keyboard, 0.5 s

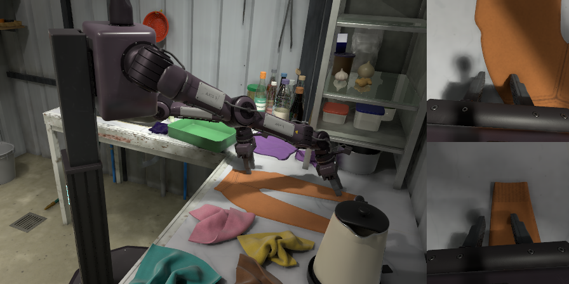R 503 658 1053, 48 86 -21, -39 -1 -92, 42. L 184 660 1187, 25 96 -11, -39 -1 -92, 42. Camera 676, 2 42 91, 100 -5 0

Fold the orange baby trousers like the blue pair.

R> a1 f2 s1 x1 L> a1 f2 x1
